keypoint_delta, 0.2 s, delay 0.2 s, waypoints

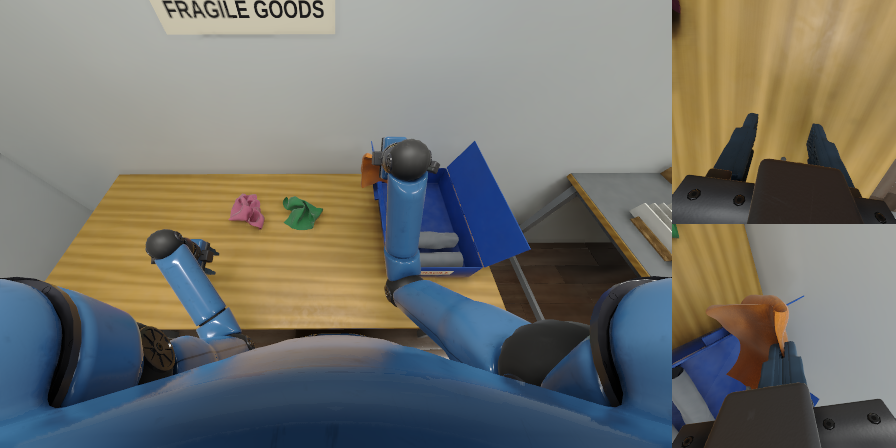R 134 434 492, 0 65 76, 2 -76 65, 3. L -423 719 293, 0 98 18, 0 18 -98, 54. Base. Head 0 58. Camera 830, 0 85 53, 100 0 0

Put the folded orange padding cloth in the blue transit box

R562506533502497500502504495 L501499501499501498499502499 B500500500
